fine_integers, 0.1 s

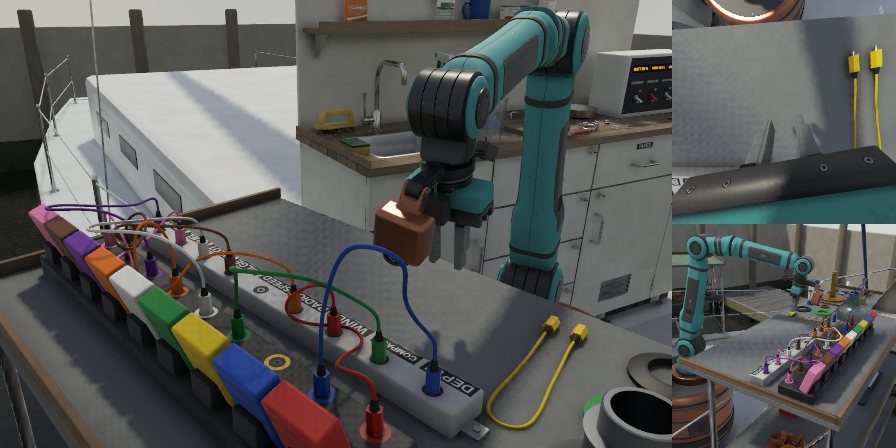R 678 -54 101, -19 2 -98, 15 99 -1, 28. Camera 1389 131 436, -83 -42 -37, -46 89 0
67785,-5422,10091,-2237,-29443,-54,2825

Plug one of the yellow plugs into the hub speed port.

67499,1822,8758,-2269,-27789,-403,2825
